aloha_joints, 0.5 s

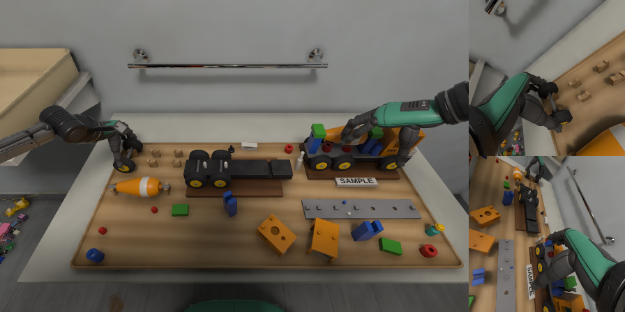R joints 54 87 -50 112 109 -57 -39, 445 -306 941, 1 0 -100, 55 83 1, 96, tips 15 -12 123, 21 106 124, 4 106 125, -13 107 122, -28 104 102. L joints 55 65 -64 96 50 -48 38, 564 333 808, 0 0 -100, -100 1 0, 96, tips 15 9 124, 21 -105 124, 4 -104 126, -13 -99 122, -28 -99 105. Torso joints 244. Base. Head 0 43. Camera 136 0 1291, 64 0 -77, 0 -100 0
[0.968, 1.139, -1.118, 1.668, 0.873, -0.832, 0.667, 1.00, 0.015, 0.009, 0.124, 0.021, -0.105, 0.124, 0.004, -0.104, 0.126, -0.013, -0.099, 0.122, -0.028, -0.099, 0.105, 0.946, 1.514, -0.876, 1.958, 1.902, -0.991, -0.682, 1.00, 0.015, -0.012, 0.123, 0.021, 0.106, 0.124, 0.004, 0.106, 0.125, -0.013, 0.107, 0.122, -0.028, 0.104, 0.102, 0.244, 0.000, 0.000, 0.000, 0.001, 0.751]

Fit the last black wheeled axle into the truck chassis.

[1.072, 1.142, -1.045, 1.835, 0.910, -1.072, 0.722, 0.87, 0.016, -0.036, 0.126, 0.020, -0.079, 0.129, 0.004, -0.091, 0.127, -0.012, -0.096, 0.123, -0.028, -0.099, 0.105, 0.946, 1.512, -0.876, 1.956, 1.902, -0.992, -0.682, 1.00, 0.015, -0.012, 0.123, 0.021, 0.106, 0.124, 0.004, 0.106, 0.125, -0.013, 0.107, 0.122, -0.028, 0.104, 0.102, 0.244, 0.000, 0.000, 0.000, 0.002, 0.751]
